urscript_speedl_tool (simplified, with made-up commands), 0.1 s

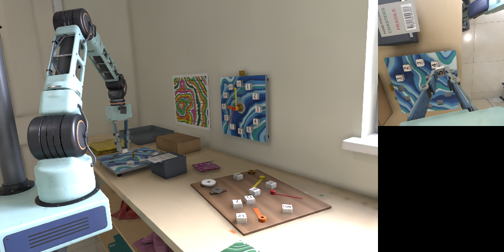R -313 283 1141, 1 100 -1, -72 0 -70, 24. Base. Camera 404, -1 18 98, 100 7 0

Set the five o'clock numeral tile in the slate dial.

speedl(in_tool([-0.069, 0.038, 0.116, -0.04, -0.08, 0.29]), a=5)
rq_move(255)
set_base([0.000, 0.000, 0.00])
